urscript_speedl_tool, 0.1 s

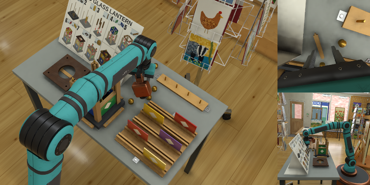R 56 1145 828, -1 100 -7, 98 0 -19, 51. Camera 1172, 3 83 56, 100 -4 0

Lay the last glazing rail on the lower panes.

speedl(in_tool([0.007, -0.001, 0.045, 0.00, 0.00, 0.00]), a=5)
rq_move(137)
